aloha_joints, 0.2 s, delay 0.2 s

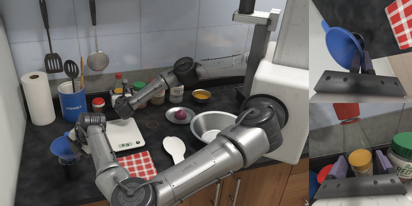R joints 76 2 -116 47 17 -95 -61, 726 -167 89, 61 -79 -10, -79 -61 1, 75. L joints 64 56 -66 102 59 -72 -50, 601 324 142, 48 -4 -88, -87 7 -48, 8. Torso joints 367. Base. Camera 26 929 849, 36 -77 -54, -90 -43 1
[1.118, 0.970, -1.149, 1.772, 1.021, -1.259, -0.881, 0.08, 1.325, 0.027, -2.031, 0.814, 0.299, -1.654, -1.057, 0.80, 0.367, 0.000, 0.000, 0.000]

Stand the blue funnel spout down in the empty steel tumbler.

[1.090, 0.965, -1.157, 1.759, 0.997, -1.227, -0.878, 0.06, 1.309, 0.025, -2.031, 0.756, 0.291, -1.600, -1.062, 0.73, 0.367, 0.000, 0.000, 0.000]
